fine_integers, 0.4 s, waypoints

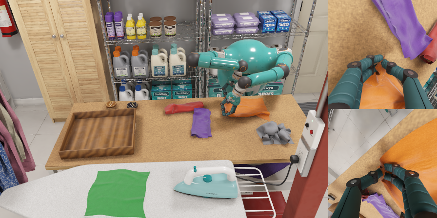R 366 -188 44, -2 -33 -94, 54 79 -29, 0, tips 0 -5 142, 12 9 145, -12 7 144. L 551 -227 45, -2 -41 -91, -68 -67 31, 0, tips 0 4 142, 12 -6 144, -12 -7 145. Base. Camera 1974 -479 1102, -81 -7 -58, -4 100 -5
36554,-18810,4370,8545,29040,-5038,0,0,-505,14191,1152,947,14523,-1152,706,14447,55124,-22688,4529,25476,-9994,1872,0,0,449,14222,1152,-606,14447,-1151,-700,14511,0,0,0

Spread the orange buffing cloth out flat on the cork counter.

36419,-20065,3116,8522,28948,-5227,0,0,943,13389,1152,-481,13900,-1152,-584,13843,55083,-23966,2911,25413,-9968,1982,0,0,-1047,13389,1151,662,13840,-1152,676,13875,6,-10,0
